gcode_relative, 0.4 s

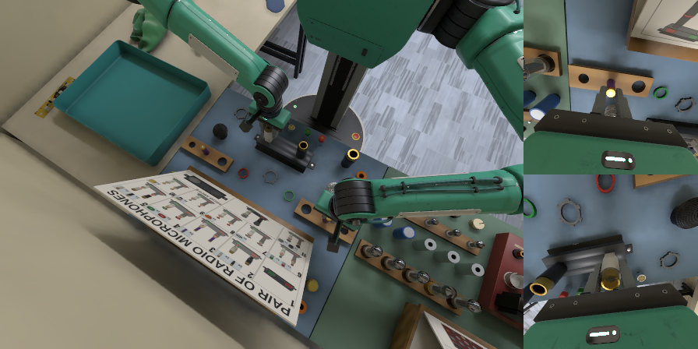R 448 -65 85, 1 -1 -100, 0 -100 1, 32. L 587 223 70, 0 1 -100, 0 -100 -1, 17. Base. Camera 766 139 745, -26 -21 -94, -53 84 -4

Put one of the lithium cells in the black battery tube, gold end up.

T1 G91 G1 X-0.1 Y0.2 Z-12.6 A0.0 B0.0 C0.0 S0.0
T2 G91 G1 X-9.0 Y-10.9 Z35.1 A0.0 B0.0 C0.0 S0.0
